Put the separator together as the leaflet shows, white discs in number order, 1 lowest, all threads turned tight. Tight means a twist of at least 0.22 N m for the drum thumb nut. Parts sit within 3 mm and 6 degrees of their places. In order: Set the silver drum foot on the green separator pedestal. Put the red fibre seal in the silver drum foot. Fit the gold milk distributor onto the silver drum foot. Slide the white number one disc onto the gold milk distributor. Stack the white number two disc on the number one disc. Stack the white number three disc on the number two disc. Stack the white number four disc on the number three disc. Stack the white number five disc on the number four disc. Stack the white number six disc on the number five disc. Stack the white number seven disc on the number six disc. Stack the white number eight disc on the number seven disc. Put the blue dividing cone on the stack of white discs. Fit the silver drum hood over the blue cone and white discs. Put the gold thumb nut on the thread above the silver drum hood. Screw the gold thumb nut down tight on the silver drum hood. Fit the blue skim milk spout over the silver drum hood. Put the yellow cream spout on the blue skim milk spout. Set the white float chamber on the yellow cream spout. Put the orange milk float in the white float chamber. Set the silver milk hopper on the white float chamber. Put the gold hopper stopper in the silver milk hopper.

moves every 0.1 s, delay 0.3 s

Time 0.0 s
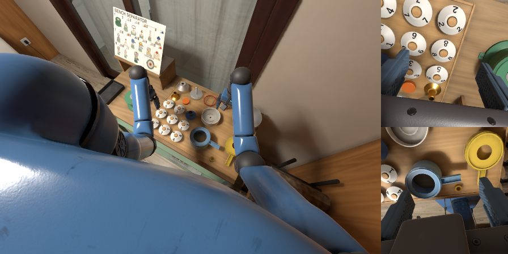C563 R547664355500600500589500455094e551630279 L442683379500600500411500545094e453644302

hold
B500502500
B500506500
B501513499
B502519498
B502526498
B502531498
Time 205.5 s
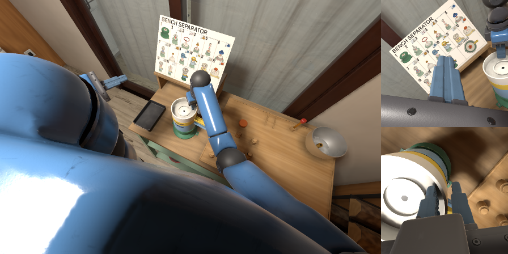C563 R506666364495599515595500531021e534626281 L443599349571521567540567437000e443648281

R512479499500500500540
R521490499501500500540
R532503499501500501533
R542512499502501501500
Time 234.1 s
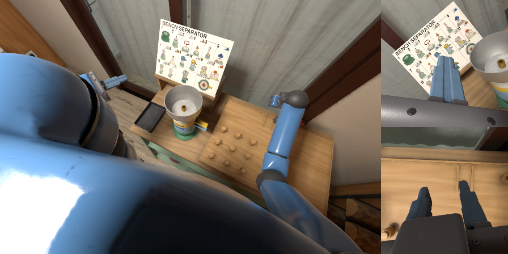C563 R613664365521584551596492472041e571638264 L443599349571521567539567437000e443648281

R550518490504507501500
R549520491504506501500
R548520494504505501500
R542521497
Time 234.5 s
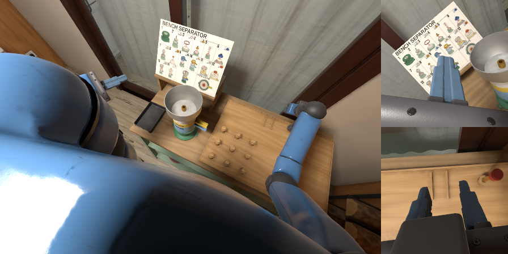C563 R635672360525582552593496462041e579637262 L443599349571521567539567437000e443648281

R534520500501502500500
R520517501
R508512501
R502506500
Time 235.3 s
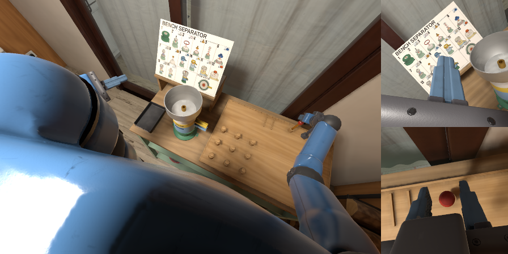C563 R662687357528579554589500455041e592629266 L443599349571521567539567437000e443648281

R500503499
R500506498
R499510498
R500513499
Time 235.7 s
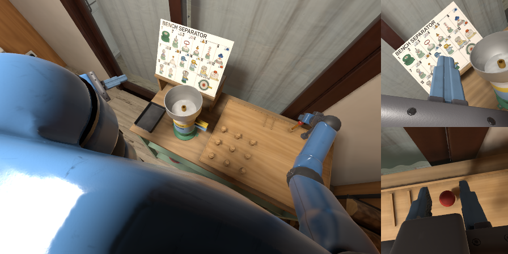C563 R661687357528579555589500455041e592629266 L443599349571521567540567437000e443648281

R500515500500501500500
R500515500500501500460
R499510500500500500460
R500504500500500500460
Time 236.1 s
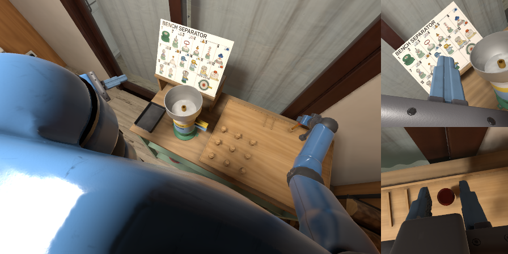C563 R661691356528579555589500455041e593629266 L443599349571521567540567437000e443648281

hold
R500500499500500500473
hold
R500500500
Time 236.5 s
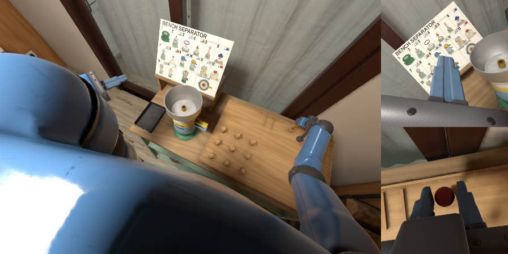C563 R661696356528579554589500454027e593628267 L443599349571521567539567437000e443648281

hold
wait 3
R500492500
R500482500
R499472500
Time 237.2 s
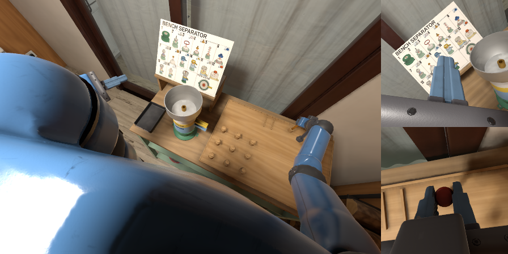C563 R661696356528579554589500454024e594628267 L443599349571521567540567437000e443648281

R495466500
R485463500499498500500
R474463500499496500500
R464467500498494500500
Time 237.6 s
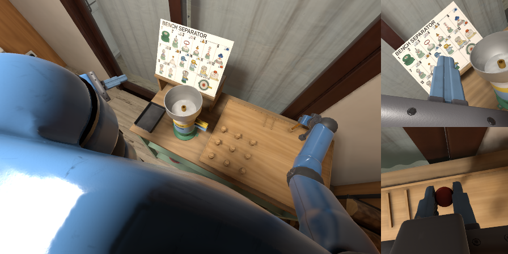C563 R661689356528579554589500454024e592629265 L443599349571521567539567437000e443648281

R457470501498493500500
R453472501498491501500
R452474501497490501500
R452476502497490501500
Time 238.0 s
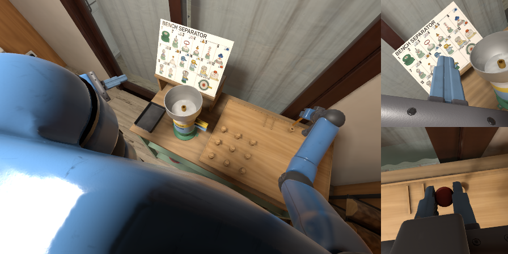C563 R651673356526580554591499459024e586634262 L443599349571521567539567437000e443648281

R451477502498490501500
R450476502498489501500
R449476502498489501500
R450477502499490501500
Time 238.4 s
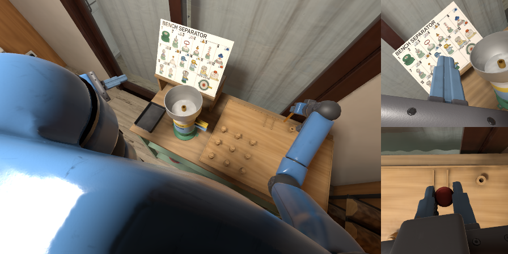C563 R630661357518582554596498471024e578638261 L443599349571521567540567437000e443648281

R450478502499490501500
R449478502499489501500
R449477503499489501500
R450477503499490501500
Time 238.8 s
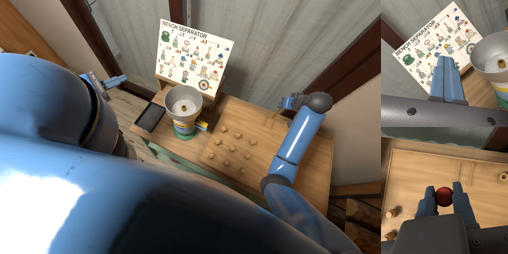C563 R611652357510583554599498484024e572639262 L443599349571521567540567437000e443648281

R450478502500490501500
R450478502500490501500
R450478502500490501500
R449478502501490501500
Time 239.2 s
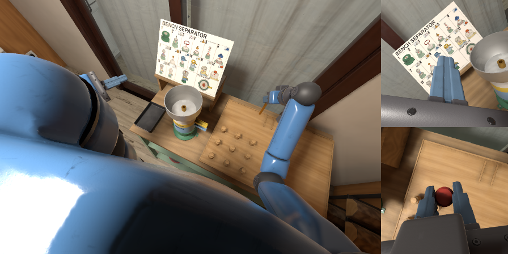C563 R587641358500584554600499501024e567638265 L443599349571521567540567437000e443648281

R450479502501490501500
R450479502501490501500
R449480502501491501500
R448480501501491501500
